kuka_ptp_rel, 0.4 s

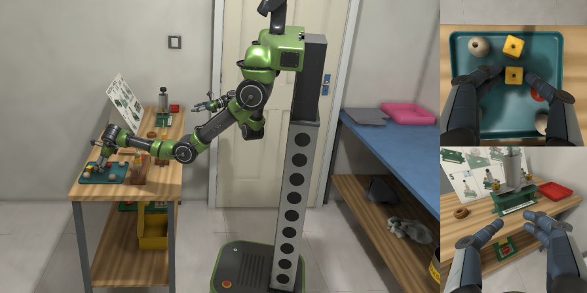R joints 62 7 101 77 -99 29, 502 -555 121, 93 -14 -34, -15 -99 0, 32, tips 0 -26 146, 12 24 147, -12 24 147. L joints -4 37 61 36 -69 90, 785 123 28, 41 7 -91, 16 -99 0, 39, tips 0 28 145, 12 -27 147, -12 -28 147. Torso joints 554. Base. Camera -45 1581 904, 16 -89 -42, -98 -20 4

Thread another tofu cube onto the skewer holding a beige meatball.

L: GRIP(23.6)
L: SET_thumb({thumb_x 0.0, thumb_y -3.6, thumb_z 0.0})
L: SET_index({index_x 0.0, index_y 5.0, index_z 0.0})
L: SET_middle({middle_x 0.0, middle_y 5.8, middle_z 0.0})
